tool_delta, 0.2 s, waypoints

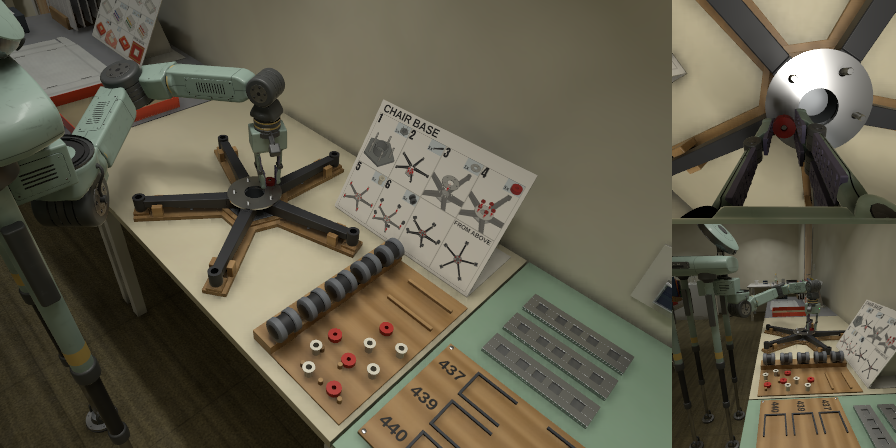R -128 747 1027, 0 100 0, -95 0 -32, 26. Base. Camera 828, 4 66 75, 100 -6 0

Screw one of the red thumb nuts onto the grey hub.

R500500499500500559491 B500500500
